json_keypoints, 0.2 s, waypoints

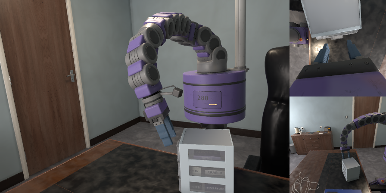R 649 -5 160, -7 33 -94, 97 22 0, 58. Camera 1249 265 430, -85 -50 -19, -49 87 -8
{"arm": {"points": [657.6, -44.4, 273.1, 610.9, -13.7, 160.0, 686.9, 3.9, 160.3]}}

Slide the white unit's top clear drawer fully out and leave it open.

{"arm": {"points": [656.9, -34.6, 260.3, 609.5, -4.7, 147.2, 685.5, 12.8, 146.9]}}
